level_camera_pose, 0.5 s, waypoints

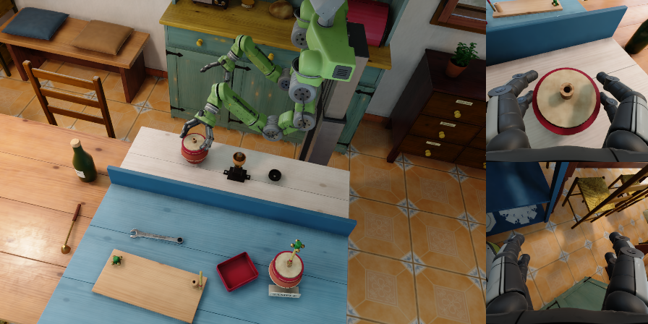R -39 1287 1576, -59 74 -31, -76 -38 54, 126, tips 18 -74 147, 18 74 147, -18 74 147, -18 -74 147. L -103 1245 1092, -43 59 -69, -85 0 53, 90, tips 18 53 146, 18 -53 147, -18 -60 145, -18 60 145. Base. Camera 1363, 7 78 62, 100 -9 0
R490822644441574469424462554126t500500500i500500500m500500500r500500500 L474811523457559431415500553090t500500500i500500500m500500500r500500500 B500500500

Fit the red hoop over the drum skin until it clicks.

R490822644441574469425462554126 L474812523457559431415500553093t500505500i500495500m500532499r500468499
